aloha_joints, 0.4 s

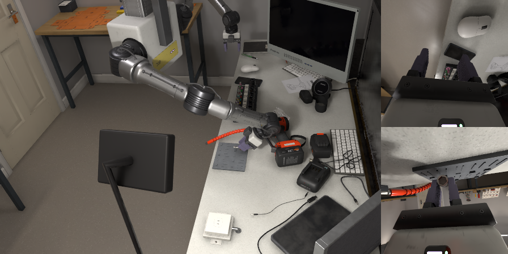R joints 78 7 -122 49 120 -96 21, 521 -127 46, -64 -18 -75, 28 -96 -1, 19. L joints 57 114 -89 137 77 -61 -45, 199 490 170, 0 0 -100, 95 32 0, 64. Torso joints 411. Base. Camera 993 -1182 1091, -45 64 -62, 86 49 -12
[1.000, 1.994, -1.553, 2.398, 1.339, -1.063, -0.783, 0.68, 1.363, 0.130, -2.129, 0.858, 2.100, -1.669, 0.363, 0.20, 0.411, 0.000, 0.000, 0.000]

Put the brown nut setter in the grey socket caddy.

[0.999, 1.993, -1.555, 2.397, 1.336, -1.061, -0.782, 0.68, 1.511, 0.264, -2.101, 1.236, 2.041, -1.452, 0.438, 0.00, 0.412, 0.000, 0.000, 0.000]
